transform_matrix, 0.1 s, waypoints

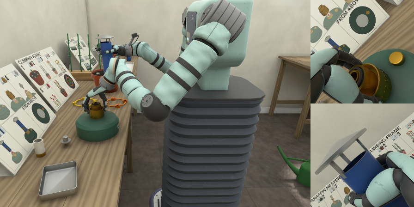R 450 -132 314, 49 87 -4, 87 -49 0, 22, tips 12 21 103, 17 65 107, 3 46 104. L 457 49 105, -1 -1 -100, -99 -12 1, 53, tips 13 -7 104, 18 -73 105, 3 -72 105. Base. Camera 246 894 495, -4 -92 -39, -100 3 2
right matrix: 0.021 0.871 0.492 0.450 0.038 -0.492 0.870 -0.132 0.999 0.001 -0.043 0.314; gripper: 0.022; thumb: 0.012 0.021 0.103; index: 0.017 0.065 0.107; middle: 0.003 0.046 0.104
left matrix: 0.117 -0.993 -0.011 0.457 -0.993 -0.117 -0.013 0.049 0.011 0.013 -1.000 0.105; gripper: 0.053; thumb: 0.013 -0.007 0.104; index: 0.018 -0.073 0.105; middle: 0.003 -0.072 0.105
base: 0.000 0.000 0.000

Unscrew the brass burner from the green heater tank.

right matrix: 0.018 0.874 0.486 0.451 0.040 -0.487 0.873 -0.132 0.999 0.004 -0.043 0.314; gripper: 0.006; thumb: 0.013 0.042 0.098; index: 0.017 0.062 0.107; middle: 0.005 0.030 0.096
left matrix: 0.627 -0.779 -0.004 0.457 -0.779 -0.627 0.001 0.049 -0.004 0.003 -1.000 0.105; gripper: 0.038; thumb: 0.014 -0.028 0.102; index: 0.017 -0.058 0.104; middle: 0.004 -0.065 0.104
base: 0.001 0.000 -0.001
